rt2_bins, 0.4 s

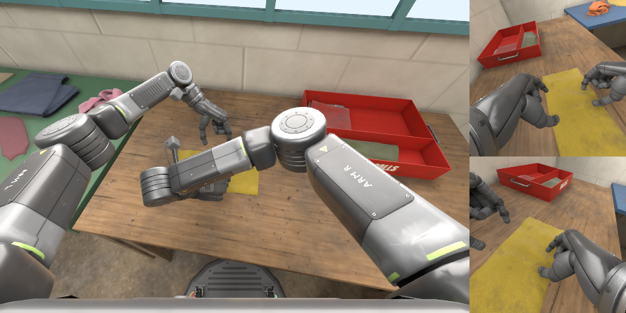R 380 60 828, 46 0 -89, 1 -100 0, 23, tips 15 21 125, 15 73 125, 6 44 74, -10 40 66, -21 39 59. L 501 61 876, -42 -1 -91, -1 100 0, 39, tips 15 -9 125, 15 -84 126, 6 -43 74, -10 -40 66, -21 -39 60. Base. Head 0 52. Camera 89 2 1370, 58 0 -82, 0 -100 0

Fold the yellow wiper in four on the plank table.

0 128 132 125 128 128 123 190 128 128 128 128 129 128 128 128 128 128 128 128 128 128 128 128 128 128 128 128 128 151 128 128 128 128 128 128 128 128 128 128 128 128 128 128 128 128 128 128 128 128
